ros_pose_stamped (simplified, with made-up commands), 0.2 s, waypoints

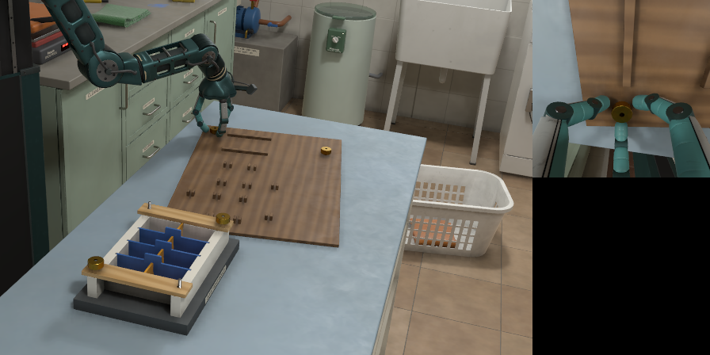R 224 457 24, 0 0 -100, 6 -100 0, 35, tips 0 -26 152, 23 13 153, -22 13 153. Base. Camera 1449 -982 800, -53 73 -44, 79 61 8
pose: {position: {x: 0.2242, y: 0.4571, z: 0.0245}, orientation: {x: -1.000, y: -0.029, z: 0.000, w: 0.001}}
gripper: {position: 0.0350}
thumb: {thumb_x: 0.0000, thumb_y: -0.0259, thumb_z: 0.1522}
index: {index_x: 0.0225, index_y: 0.0130, index_z: 0.1529}
middle: {middle_x: -0.0221, middle_y: 0.0127, middle_z: 0.1527}
base: {forward: 0.0000, left: 0.0000, turn_left: 0.000}

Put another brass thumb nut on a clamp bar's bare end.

pose: {position: {x: 0.2242, y: 0.4569, z: 0.0245}, orientation: {x: -1.000, y: -0.028, z: 0.001, w: 0.002}}
gripper: {position: 0.0211}
thumb: {thumb_x: 0.0000, thumb_y: -0.0182, thumb_z: 0.1530}
index: {index_x: 0.0155, index_y: 0.0088, index_z: 0.1530}
middle: {middle_x: -0.0150, middle_y: 0.0086, middle_z: 0.1528}
